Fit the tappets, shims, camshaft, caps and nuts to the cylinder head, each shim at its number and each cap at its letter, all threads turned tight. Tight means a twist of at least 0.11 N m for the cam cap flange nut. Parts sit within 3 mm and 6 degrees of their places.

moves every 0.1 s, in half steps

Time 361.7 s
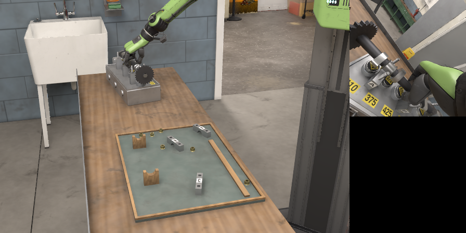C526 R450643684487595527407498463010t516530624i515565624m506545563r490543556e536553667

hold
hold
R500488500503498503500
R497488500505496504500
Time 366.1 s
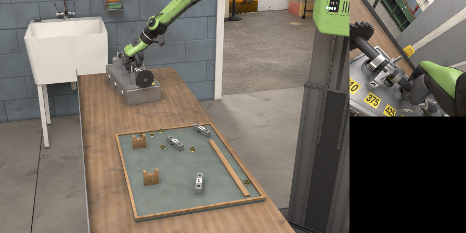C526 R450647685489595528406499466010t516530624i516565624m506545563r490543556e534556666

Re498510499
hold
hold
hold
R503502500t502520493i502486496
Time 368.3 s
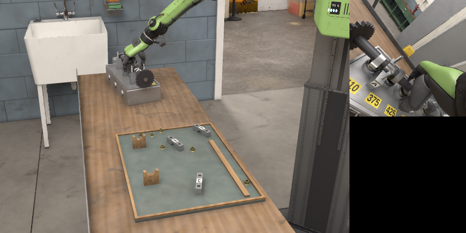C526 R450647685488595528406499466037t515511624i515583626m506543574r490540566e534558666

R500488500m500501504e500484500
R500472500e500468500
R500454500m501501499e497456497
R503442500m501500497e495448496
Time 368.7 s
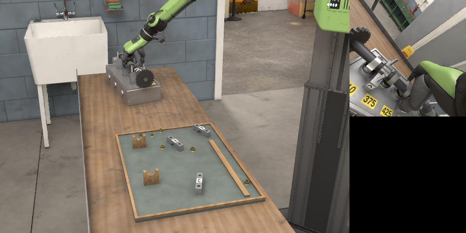C526 R450643685489595528406499466037t515511624i515583626m506543578r490540566e534552666

R504440498e495448496
R504446498e497450497
R504458498e502456501
R504474498e505468504
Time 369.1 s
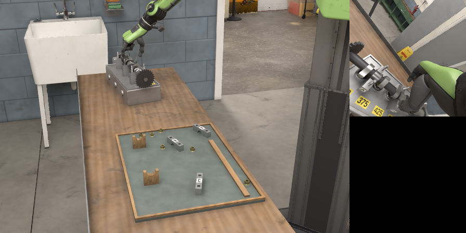C526 R450632685490595528406500466037t515511624i515583626m507543575r490540566e534542665

hold
hold
hold
hold
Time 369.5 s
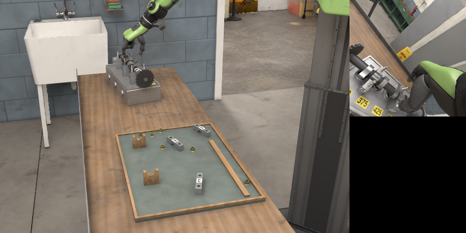C526 R450630685489595528406499466037t515511624i515583626m507543575r490540566e534540666

hold
B504500497
B515500486
B531499472
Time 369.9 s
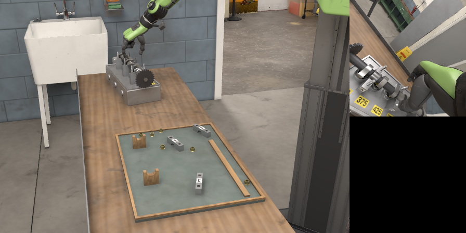C526 R450629685489595528406499467037t515511624i515583626m507543575r490540566e534540666

R497500497 B544499461
B549498458
B545499461
B532499471
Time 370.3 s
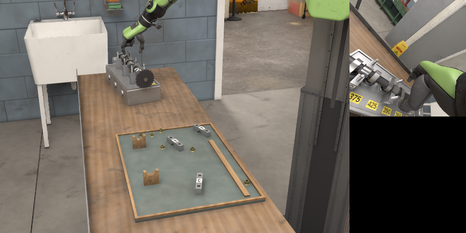C526 R449630693493595530402499479037t515511624i515583626m507543575r490540566e530540663

B515500487
R508498507
hold
hold
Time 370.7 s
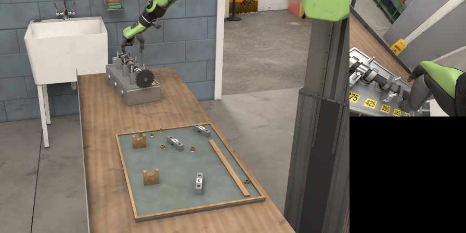C526 R450629695493595530402499481037t515511624i515583626m507543575r490540566e529540663

hold
hold
hold
hold
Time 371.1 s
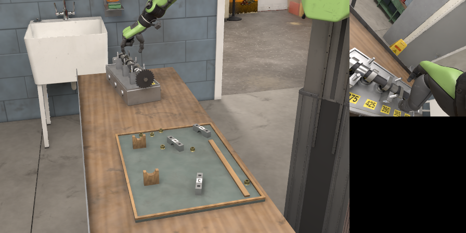C526 R449630694493595530402499481037t515511624i515583626m507543575r490540566e529540663

hold
hold
hold
R499498480500486494500t500508500i500493499
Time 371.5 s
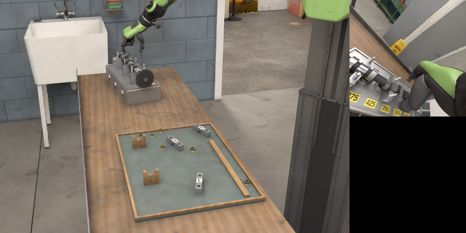C526 R450629695493595530402499481037t515511624i515583626m507543575r490540566e529540663

R499496465499472489500t500512500i500489499
R500492457498468487500t500512501i500488500
R502490457498468487500t500510500i500489500
R504490456498466487500t500502500i500499500
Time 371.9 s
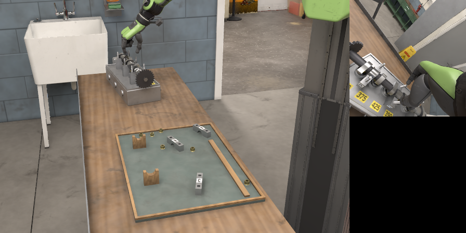C526 R449628686495596527408507461019t515523625i515570626m507543575r490540566e527538661

R505490457498466487500t500508498i501491498m500500498r500500499
R507488458496466489500t500501500i500497500m499500500r500500501
R508486460496466489500t500503500
R510484458495466490500t500499501i500501501m500500501r500500501
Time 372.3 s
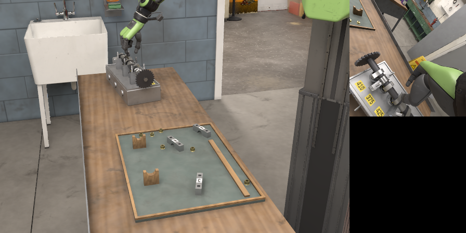C526 R451626678497597524422513439012t515527624i516565625m506543574r490540566e525537659

R511484459495466490500t501513497i502487497m500500498r500500498
R513484461495466490500t500501500i500499500m500501500r500500499
R513482461495466490500t500507498i500493498m500500499r500500499
R514482462494466492500t499495502i498506502m500500501r500500501
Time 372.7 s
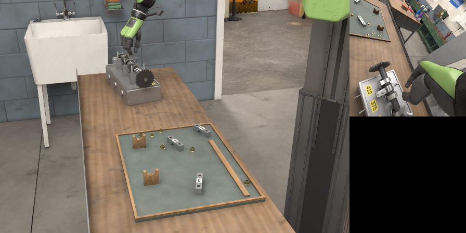C526 R453623669498598520441515421005t516532623i516561624m506544574r490540565e523535657

R516480463494466492500i499504501
R514478465494466492500
R517478465492464493500t500498500
R519478466492466493500
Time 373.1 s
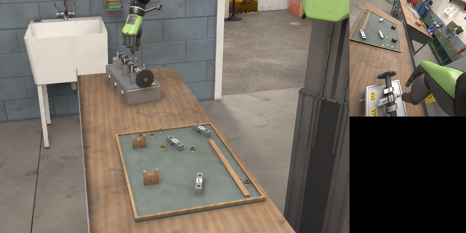C526 R456619661498599515464514408010t515529625i515564625m506543574r490540566e521533655

R519476466492466493500
R519474466491466495500
R520472467490466494500
R520470470490466494500
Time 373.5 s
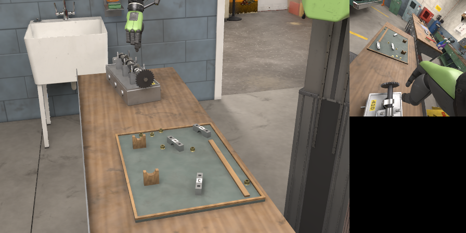C526 R459614655499600510486509401010t515529624i515564625m506543574r490540566e519532652

R522470471490466494500
R522470471488466495500
R521470473488468495500
R518474479491474495500
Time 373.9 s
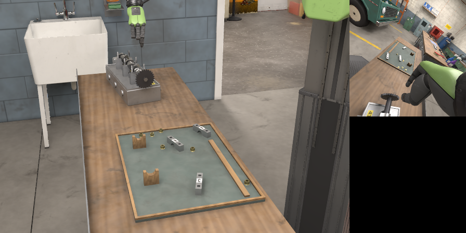C526 R464608649501600502511502401010t515529624i515564625m506543574r490540566e517530650

R515480486493482496500
R508490491
R504496495498498499500
hold
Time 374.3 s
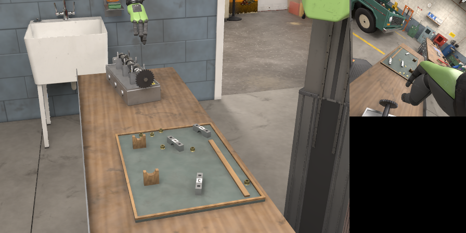C526 R466605646504600498522497403010t515529624i515564625m506543574r490540566e516529649

R500500500500500500500
hold
R501508498e500508500
R501522498e500524500
R500538500e500538500
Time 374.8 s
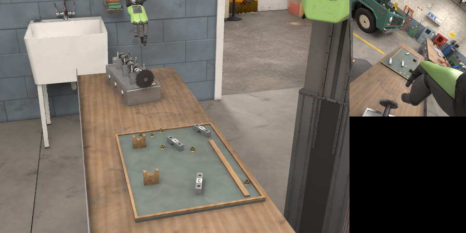C526 R466607646504600497522497403010t515529624i515564625m506543574r490540566e516531649

R499550502e502546501
R499556502e502548501
R500552500e502546501
R500548500e500546500
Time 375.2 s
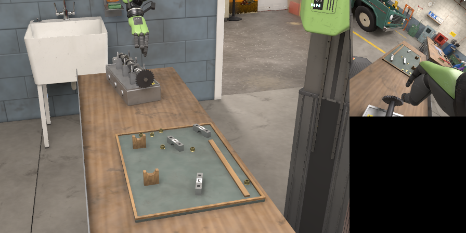C526 R466617646503600498522497402010t515529624i515564625m506543574r490540566e517542649

R498546499e500544500
R498546499e500544500
R497540500e498544499
R499528502e498540499
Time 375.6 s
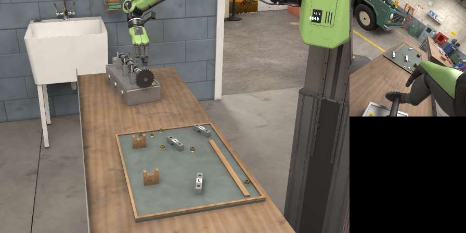C526 R466628646503600498522497402010t515529624i515564625m506543574r490540566e516551649

R500512500e498522499
R501502498
hold
hold
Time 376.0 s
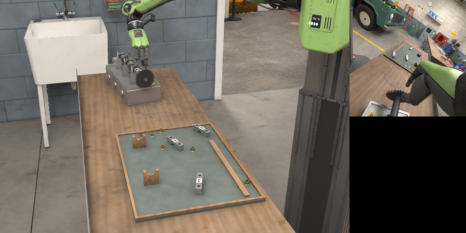C526 R466629646504600497522497403010t515529624i515564625m506543574r490540566e516554649

hold
R502506501
R503510503502498501500
R503516503503498503500
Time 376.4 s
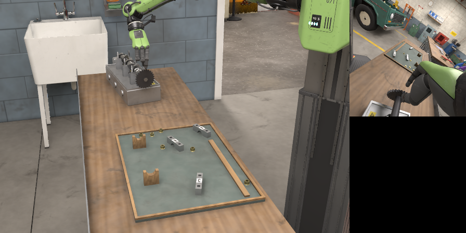C526 R466630646503600498523497403010t515529624i515564625m506543574r490540566e516554649

R503522500502500504500
R501522498502502504500
R500518500502502504500
R500516500
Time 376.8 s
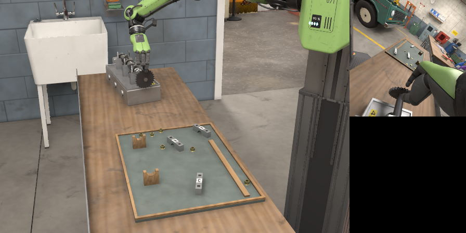C526 R466635646501600499522499402010t515529624i515564625m506543574r490540566e517555649

R501514498503500503500
R501510498502500501500
hold
hold
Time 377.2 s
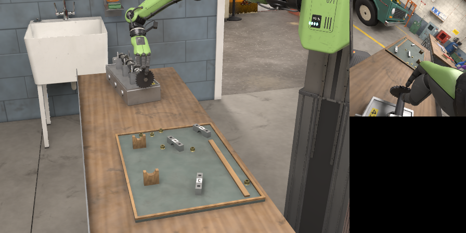C526 R466637646499600500522500402010t515529624i515564625m506543574r490540566e517555650

Rt500504500i500496500
Rt500505500i500495500
Rt500505500i500495500
Rt500504500i501494500
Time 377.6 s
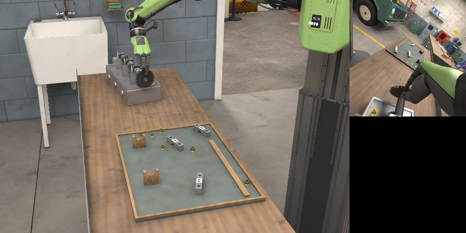C526 R466637646499600500522500402003t515533624i516559626m506543574r490540566e517555650

Rt500504500i501495500
Rt500504500i501494500
Rt500504500
Rt500504500i500499499
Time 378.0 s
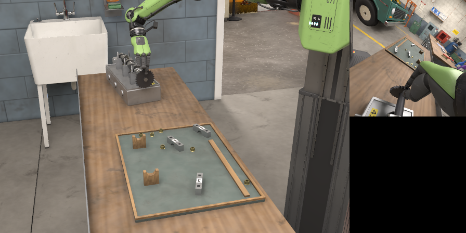C526 R466637646499600500522500402000t515537625i516556626m506543574r490540566e517555650

Rt500501500i500496499
Rt501505498i501492497m500500499r500500499
Rt501509497i502487496m500500497r500500497
Rt501511496i502486495
Rm500500497r500500497
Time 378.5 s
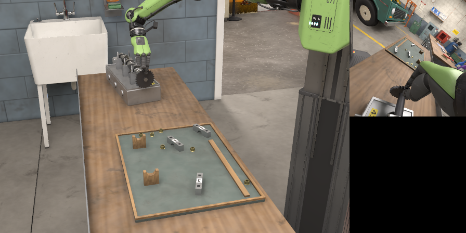C526 R466637646499600500522500402000t515538624i516554626m506544572r490541564e517555650

Rm500500497r500500497
Rm500500497
Rm500500497r500500497
hold
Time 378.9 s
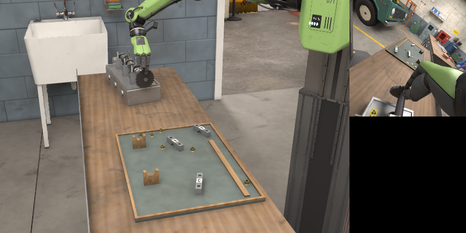C526 R466637646499600500522500402000t515538624i516554626m506544568r490541560e517555650

Rm500500497r500501497
R497498500502500501500
R493498499
Rm500500497r500501498
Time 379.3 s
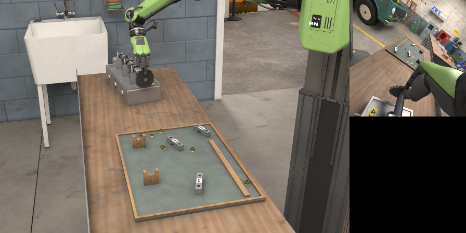C526 R466637646499600501522501402000t515538624i516554626m506544566r490542558e517555649

R496500499
hold
Rm500501499r500501499
hold
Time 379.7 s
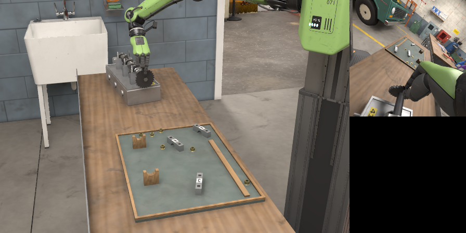C526 R466637646499600501522501402000t515538624i516554626m506544563r490543556e517556649

hold
R503500503
R506500502
R506500502498500499500
hold
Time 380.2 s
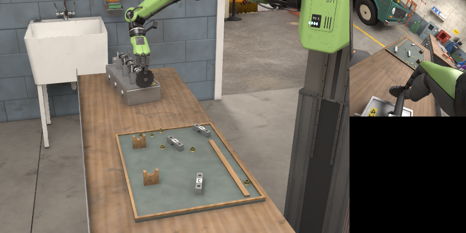C526 R466637646499600501522501402000t515538624i516554626m506545563r490543556e517555650

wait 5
R500500500
hold
hold
Rt501506498i501494498
Rt501500500i500499500
Rt500498500i500502500
Rt500497500i500503500
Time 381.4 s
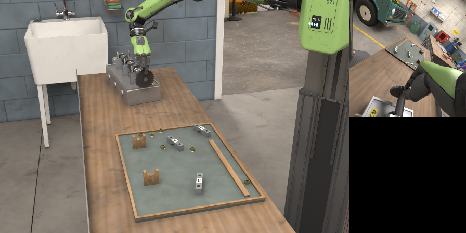C526 R466637646500600500522500402000t515537624i516555626m506545563r490543556e517555650

Rt500496500i500504500
Rt500493500i499509499m500500502r500499502
Rt500495500m500500504r500498506
Ri499505500m500499504r500498508
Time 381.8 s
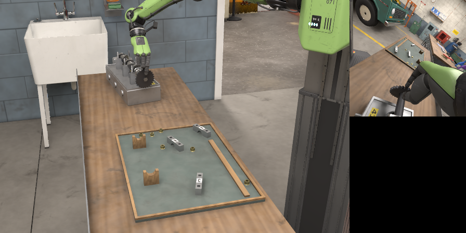C526 R466637646500600500522500402006t515532624i516561625m506545564r490543556e517555650

Rt500499500m500499507r500498507
Rm500500504r500499505
Rm500501504
Rm500500502
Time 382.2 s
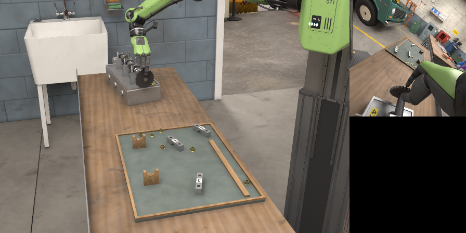C526 R466637646500600500522500402010t515530624i515564626m506544571r490540565e517555650

Rm500500502
Rm500500502
Rm500500502
R500496500e500492500
R500482500e500480500
R500464500m500500501e500466500
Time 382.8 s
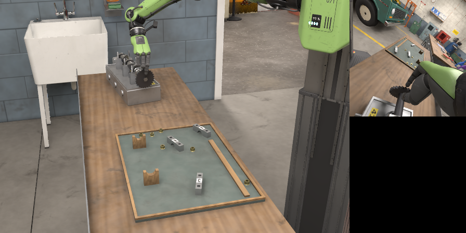C526 R466635646500600500522500402010t515530624i515564626m507544574r490540566e517554650

R501452498e500458500
R503448497e500454500
R501452498e500454500
R503466500e502456501
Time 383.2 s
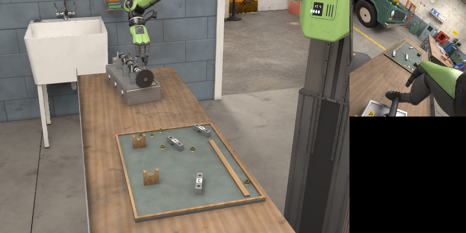C526 R466625646500600500522500402010t515530624i515564626m507544574r490540566e517544649

R503484500e502472501
hold
hold
hold
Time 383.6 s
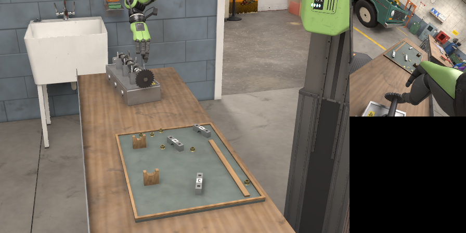C526 R467623646499600500522500402010t515530624i515564626m507544574r490540566e517541650

hold
R505512460498494499500t500498500i500502499
R512524421497490497500t500490500i500510499
R519530401497488495500t500481500i500518500
